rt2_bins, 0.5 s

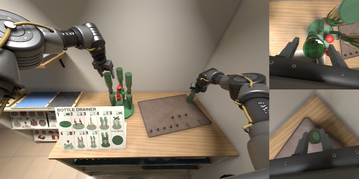R 682 -656 147, 39 -31 -87, -61 -79 0, 30. L 703 88 372, 23 -10 -97, -39 -92 0, 76. Base. Head -9 40. Camera 135 -13 712, 75 -12 -65, -15 -99 0

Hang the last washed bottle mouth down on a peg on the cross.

0 121 144 180 151 138 129 255 117 119 175 111 121 130 78 128 128 128 128 128
